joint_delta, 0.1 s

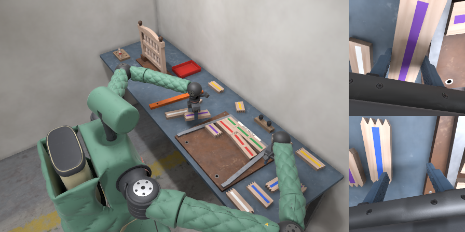R joints 85 49 -90 102 -94 86 34, 791 -252 818, 1 0 -100, -32 95 0, 73. L joints 78 63 -82 122 83 -90 40, 647 306 822, 0 0 -100, -31 -95 0, 54. Torso joints 542. Camera -50 -843 2068, 32 66 -68, 88 -48 -6

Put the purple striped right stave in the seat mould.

R512533490476510496534500 L525430478490506497397487 T496
